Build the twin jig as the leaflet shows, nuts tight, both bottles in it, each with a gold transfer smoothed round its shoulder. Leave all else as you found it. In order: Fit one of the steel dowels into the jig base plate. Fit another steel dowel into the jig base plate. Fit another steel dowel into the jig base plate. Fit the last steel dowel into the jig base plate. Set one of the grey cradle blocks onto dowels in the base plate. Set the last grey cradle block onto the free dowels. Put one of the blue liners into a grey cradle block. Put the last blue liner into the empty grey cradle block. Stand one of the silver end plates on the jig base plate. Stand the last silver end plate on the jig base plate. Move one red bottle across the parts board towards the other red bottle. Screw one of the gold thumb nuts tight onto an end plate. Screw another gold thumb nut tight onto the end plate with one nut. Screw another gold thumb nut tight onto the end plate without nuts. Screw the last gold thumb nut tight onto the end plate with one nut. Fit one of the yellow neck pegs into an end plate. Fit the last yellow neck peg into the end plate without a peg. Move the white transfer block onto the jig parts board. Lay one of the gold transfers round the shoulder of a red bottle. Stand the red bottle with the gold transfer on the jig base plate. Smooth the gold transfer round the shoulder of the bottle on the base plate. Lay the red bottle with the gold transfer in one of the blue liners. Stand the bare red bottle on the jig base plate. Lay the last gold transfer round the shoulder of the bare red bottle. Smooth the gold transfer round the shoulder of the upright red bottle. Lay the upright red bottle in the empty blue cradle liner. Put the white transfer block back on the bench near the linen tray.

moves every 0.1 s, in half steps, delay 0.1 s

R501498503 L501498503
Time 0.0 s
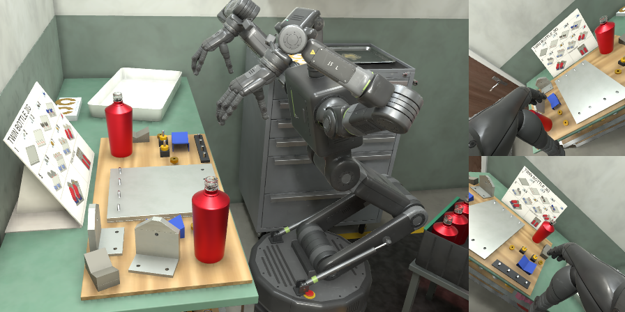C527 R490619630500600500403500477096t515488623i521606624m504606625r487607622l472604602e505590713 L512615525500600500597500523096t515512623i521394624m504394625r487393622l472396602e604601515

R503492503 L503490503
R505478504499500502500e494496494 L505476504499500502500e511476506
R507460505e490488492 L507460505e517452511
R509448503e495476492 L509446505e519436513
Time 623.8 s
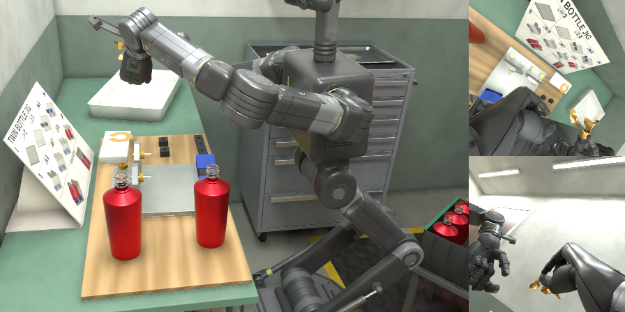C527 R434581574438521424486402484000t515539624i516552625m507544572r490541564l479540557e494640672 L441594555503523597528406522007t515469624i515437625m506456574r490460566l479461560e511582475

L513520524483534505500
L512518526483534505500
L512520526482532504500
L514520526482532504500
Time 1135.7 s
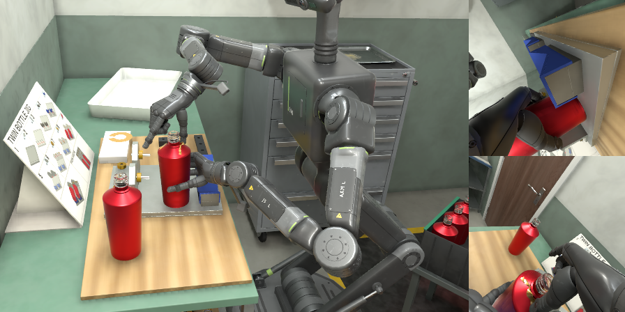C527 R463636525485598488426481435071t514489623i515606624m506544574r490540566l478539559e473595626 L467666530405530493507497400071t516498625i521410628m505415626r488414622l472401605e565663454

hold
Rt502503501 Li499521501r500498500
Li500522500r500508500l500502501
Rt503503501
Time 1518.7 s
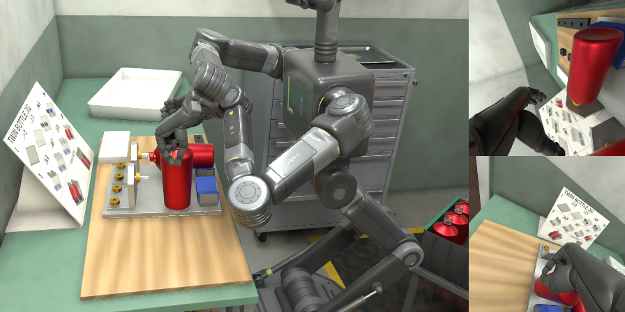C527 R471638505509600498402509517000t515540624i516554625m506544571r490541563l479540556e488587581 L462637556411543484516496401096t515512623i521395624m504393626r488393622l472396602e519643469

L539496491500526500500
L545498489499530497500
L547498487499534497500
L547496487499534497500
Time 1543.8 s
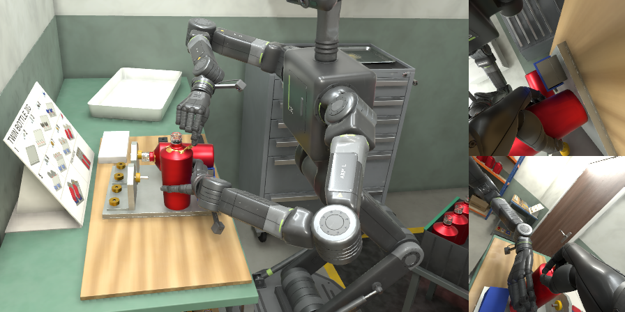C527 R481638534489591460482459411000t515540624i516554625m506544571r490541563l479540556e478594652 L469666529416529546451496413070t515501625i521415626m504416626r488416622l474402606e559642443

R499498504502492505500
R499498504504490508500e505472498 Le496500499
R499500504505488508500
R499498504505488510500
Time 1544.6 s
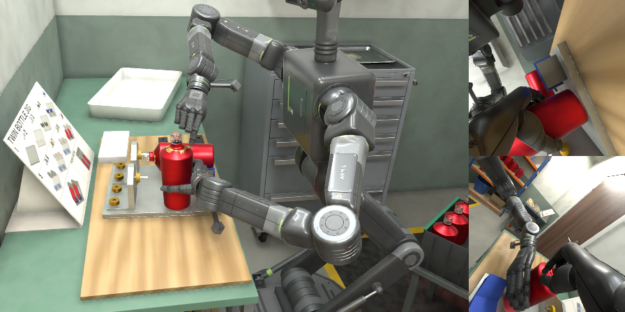C527 R479638535484592464502464407000t515540624i516554625m506544571r490541563l479540556e481582650 L469666529416529546451496413070t515501625i521415626m504416626r488416622l474402606e559642443

R496498505506482513500
R494498504505482510500e518448479
R490496503503484510500
R491498501503484510500
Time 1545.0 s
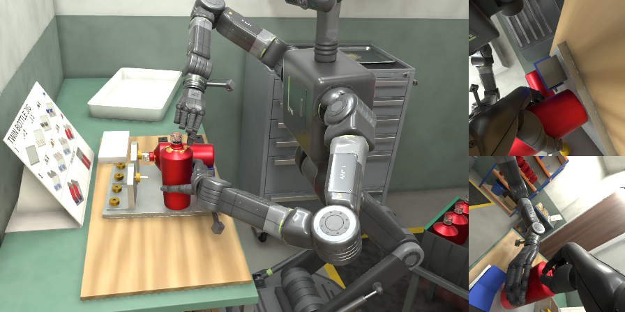C527 R478638535481592465517467407000t515540624i516554625m506544571r490541563l479540556e484573647 L469666529416529546451496413070t515501625i521415626m504416626r488416622l474402606e559643443

R492498504504484508500
R494498504502484505500
R494498504502486505500
R495498502502486507500
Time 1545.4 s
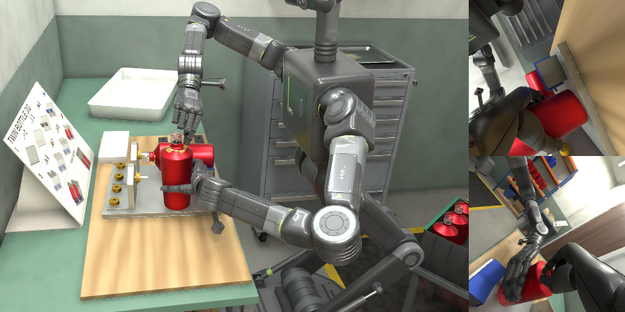C527 R476638535481592465528471409000t515540624i516554625m506544571r490541563l479540556e480584650 L469666529416529546451496413070t515501625i521415626m504416626r488416622l474402606e559643442

R496498501500488506500
R497498503501490504500
R497498503501490503500
R497498503501492503500
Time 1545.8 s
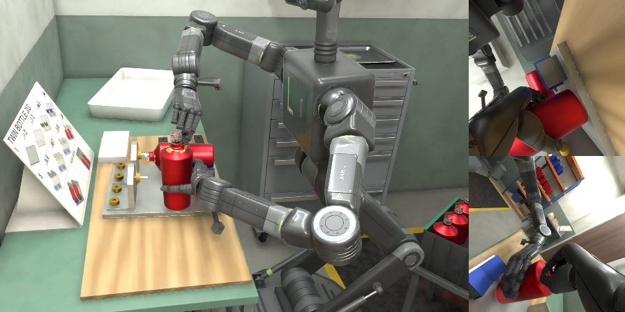C527 R475638535481591464537472411000t515540624i516554625m506544571r490541563l479540556e478590650 L469666529416529546451496413070t515501625i521415626m504416626r488416622l474402606e559643442

R499498504501494503500
R499496502501494504500
R499498502501496503500
hold
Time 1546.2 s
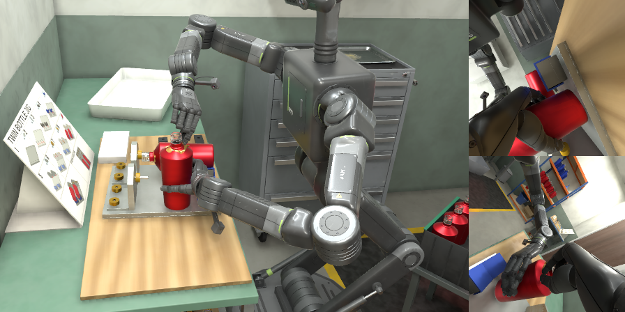C527 R474638535480591464541474413000t515540624i516554625m506544571r490541563l479540556e478592650 L469666529416529546451496413070t515501625i521415626m504416626r488416622l474402606e559643442

hold
hold
Ll499498499
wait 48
R499498502500496500500
R499498504500494500500
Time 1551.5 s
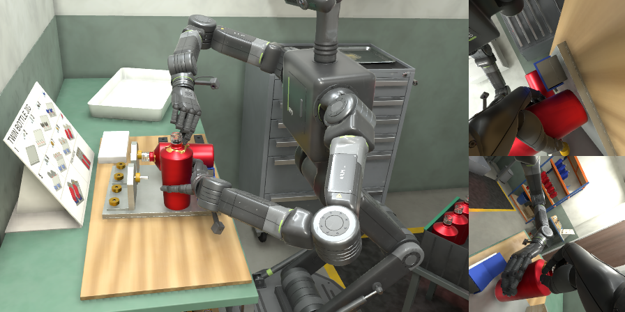C527 R474638535480591464541474413000t515540624i516554625m506544571r490541563l479540556e478592650 L469666529416529546451496413070t515501625i521415626m504416626r488416622l473401605e559643442

R497498503500492500500
R496498505500492500500
R497498503499490502500
R497498503499490502500
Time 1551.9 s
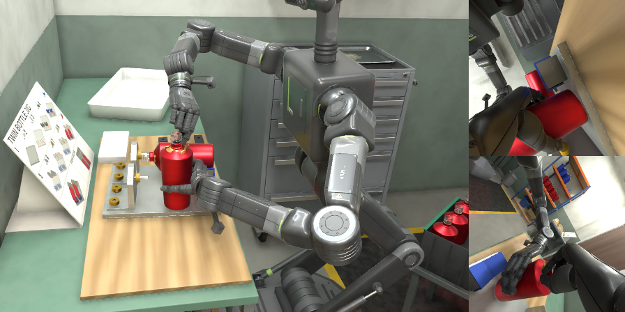C527 R473638536483591463546474415000t515540624i516554625m506544571r490541563l479540556e477596650 L469666529416529546451497413070t515501625i521415626m504416626r488416622l473401605e559643442

R497498503500490500500
R496496505498490499500
R496498505500492500500
R497498503500494500500
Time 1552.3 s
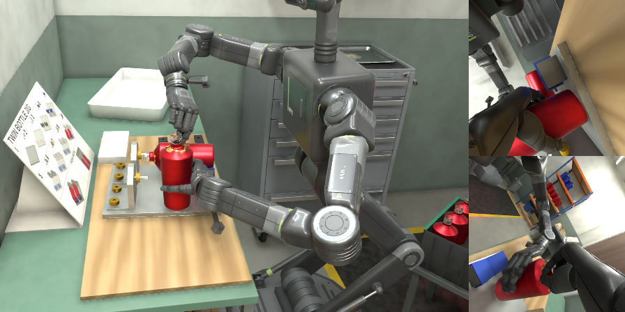C527 R472637536485591461553474419000t515540624i516554625m506544571r490541563l479540556e476600649 L469666529416529546451497413070t515501625i521415626m504416626r488416622l473401605e559643442

R499498502500494500500
R499498502500494500500e499502497
Re499494496
R501498503
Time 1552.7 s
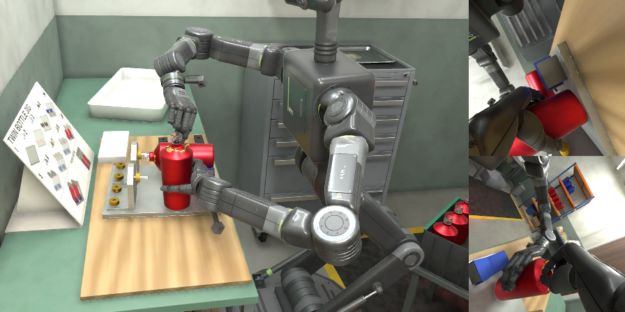C527 R472638536487591461556474421000t515540624i516554625m506544571r490541563l479540556e476600648 L469666529416529546451497413070t515501625i521415626m504416626r488416622l473401605e559643442

hold
hold
Ri500499500
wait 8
R501500503
R500502500
hold
hold
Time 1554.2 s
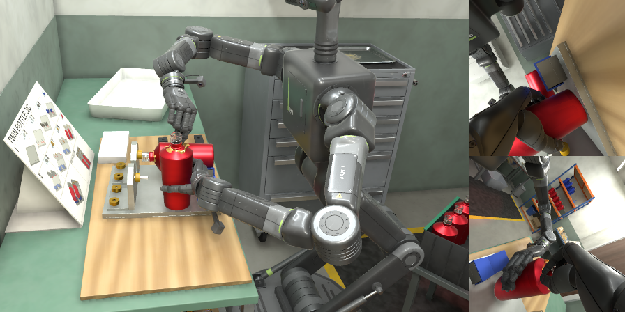C527 R472638536487591461556474421000t515540624i516554625m506544571r490541563l479540556e476600648 L469666529416529546451497413070t515501625i521415626m504416626r488416622l473401605e559643443

hold
hold
hold
hold
R501504503
hold
R499504502
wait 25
Li499522497m501511499r499507500l501499500
hold
hold
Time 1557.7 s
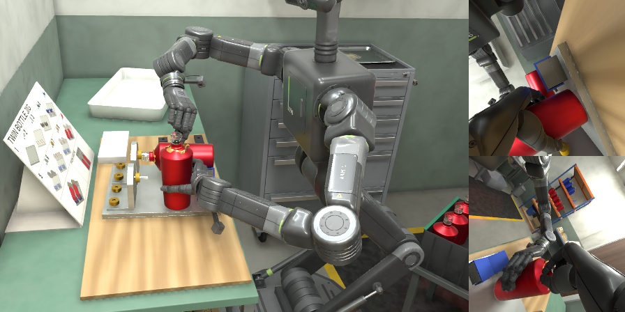C527 R472638536487591460556474421000t515540624i516554625m506544571r490541563l479540556e476600648 L469666529416529546451497413070t515500625i521415626m505416626r487416622l473401605e559643443

Lt500460497l499499500
hold
hold
R500502500
R500500500 Lm501512498r501507499l500501500
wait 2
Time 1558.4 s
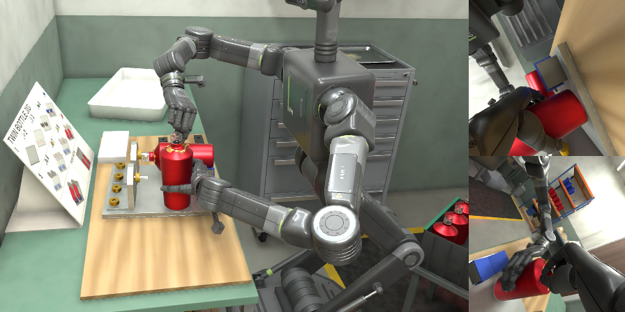C527 R472637536487591461556474421000t515540624i516554625m506544571r490541563l479540556e476600648 L469666529416529546451496413070t516501625i521415626m505416626r487416622l473402606e559643443

Lt499460497m500512498l500501501
hold
hold
Ll500498499
Rt501499500
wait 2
Rt500499500
hold
Rt500499500
Rt500499500
Rt500498500
hold
Rt500498500
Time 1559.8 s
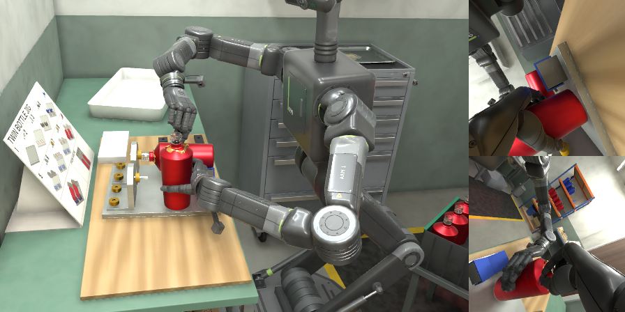C527 R472638536487591461556474421000t515536624i516553625m506544571r490541563l479540556e476600648 L469666529416529546451497413070t516501625i521415626m504416626r487416622l473401605e559643443

Rt500498500
Rt500497500
hold
Rt500497500
Rt499497500
R501500503t499497500
R502494507t499497500
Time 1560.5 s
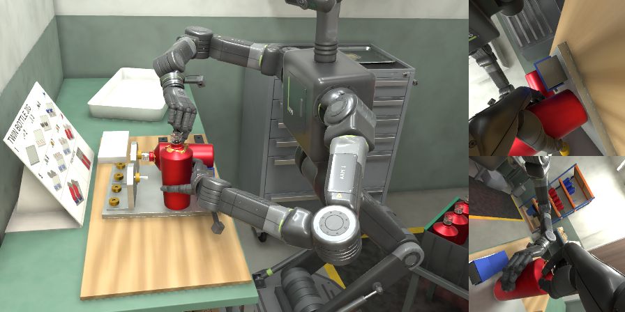C527 R472638536487591461556474421003t515531624i516553625m506544571r490541563l479540556e476600648 L469666529416529546451497413070t515500625i521415626m504416626r487416622l473401605e559643443

R502486511500502500500t500497500
R504482512501504498500t500497500
R507486511501506496500t500497500
R505490510501508496500t499497500
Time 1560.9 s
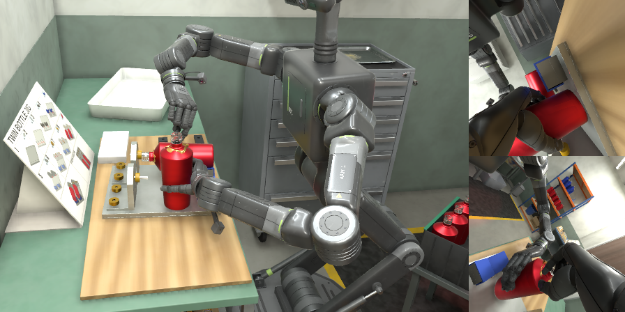C527 R472635538487591462554474420006t514527624i516553625m506544571r490541563l479540556e477598650 L469666529416529546451497413070t515500625i521415626m504416626r487416622l473401605e559643442

R502492511501508496500t499497500
R502490511502510494500t499497500
R504490512502512494500t500497500
R505488515504512495500t500497500
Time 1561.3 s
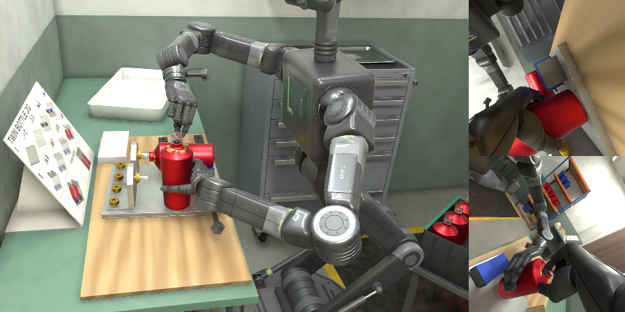C527 R472634540488593464546473416010t513524624i516553625m506544571r490541563l479540556e478596652 L469666529416529546451497413070t515500625i521415626m504416626r487416622l473401605e559643442

R505486517505512493500
R504486518503514492500
R504486518503516492500
R503484520503518491500
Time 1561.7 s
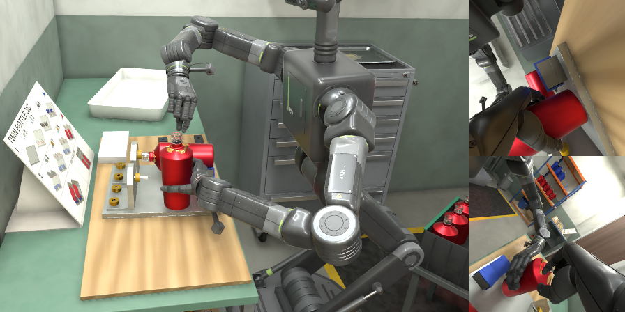C527 R473631543489594468536473411012t513522624i516553625m506544571r490541563l479540556e480592656 L469666529416529546451497413070t515500625i521415626m504416626r487416622l473401605e559643443

R503484520505518491500e515468516
R503486520503520492500e517468517
R502490518501522492500e517472517
R501494515501522492500 Lt498460497l499500500
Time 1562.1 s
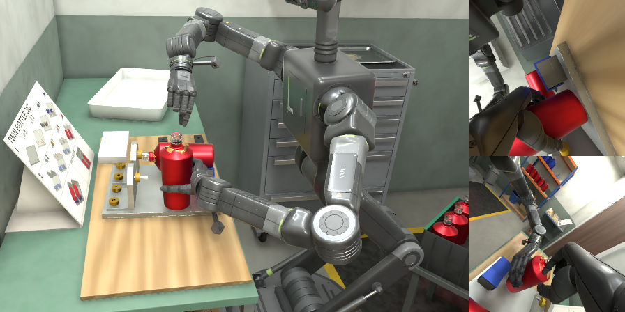C527 R473629547491595471521474406012t513522624i516553625m506544571r490541563l479540556e483586660 L469666529416529546451497413070t515500625i521415626m504416626r487416622l473401605e559643443

R499494515500520494500
R499494515500522494500
R501494515500522494500
R501494515499522496500
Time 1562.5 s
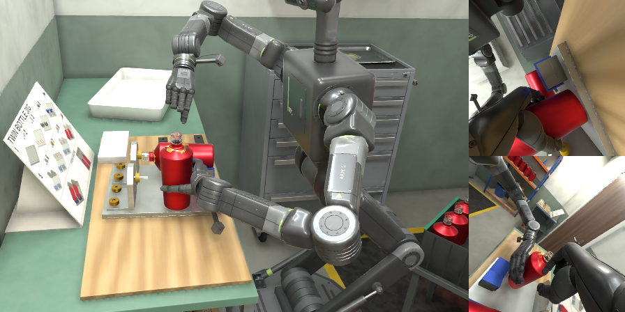C527 R473628550491596473504473404012t513522624i516553625m506544571r490541563l479540556e487581662 L469667529416529546451497413070t515500625i521415626m504416626r487416622l472401605e559643443

R499494515499520496500 Ll500499499
R500494513500518494500e519470507
R500494513500518494500 Ll500498499
R500496513499518496500 Ll501515505
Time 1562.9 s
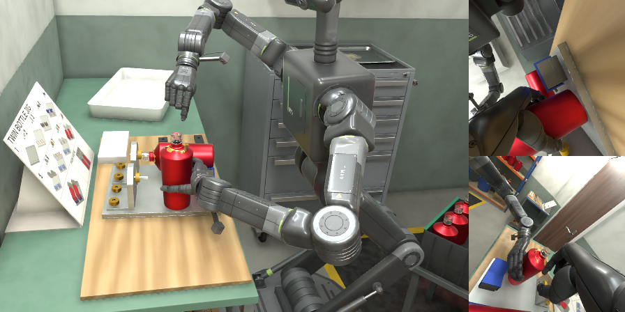C527 R472628552492596474489473404012t513522624i516553625m506544571r490541563l479540556e491575664 L469667529416529546451497413070t515500625i521415626m504416626r487416622l472400604e559643442

R500496511499516496500
R500496511499514496500
R501496509499514496500 Ll500503501
R499496508501512498500
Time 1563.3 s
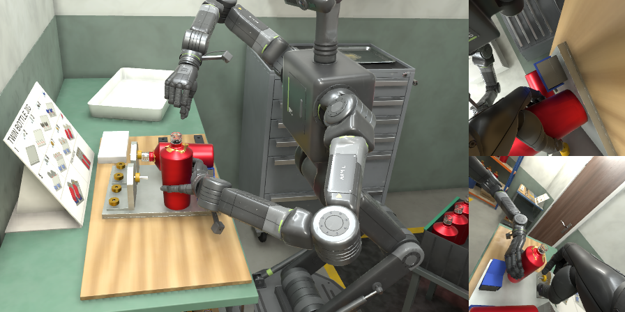C527 R472627554492596475477473406012t513522624i516553625m506544571r490541563l479540556e494570665 L469666529416529546451496413070t515501625i521415626m504416626r487416622l472411608e559643442

R500496506501510498500
R500498506501510498500
R502496507499508497500
R502498507501506498500
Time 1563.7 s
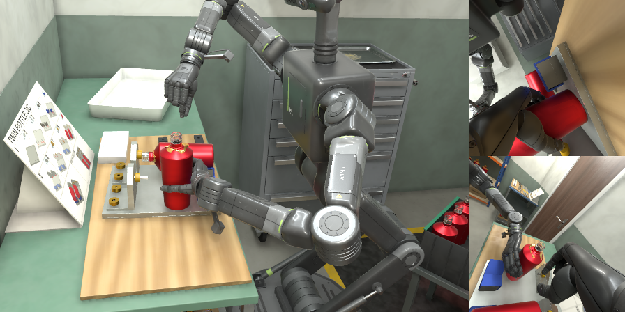C527 R472627555492597475470474408012t513522624i516553625m506544571r490541563l479540556e496567665 L469666529416529546451496413070t515501625i521415626m504416626r487416622l472410608e559643442

R501496504501506498500
hold
R501498503
hold
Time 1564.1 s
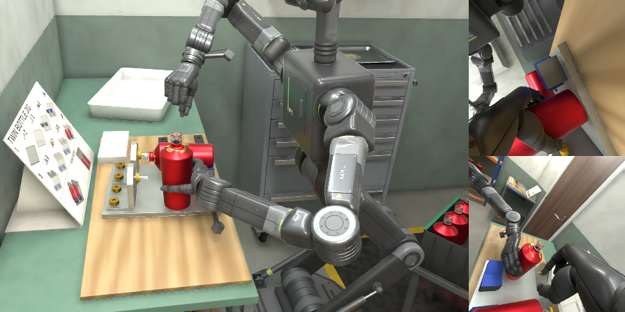C527 R472626556492597476468475409012t513522624i516553625m506544571r490541563l479540556e496567665 L469666529416529546451496413070t515501625i521415626m504416626r487416622l472410608e559643442

hold
hold
Rt502504500i499514501m500500502r500500502l500500502 Li500522497m500512498l501502501
Rt502499500i499519501
Rt501492500i499522500m500500502
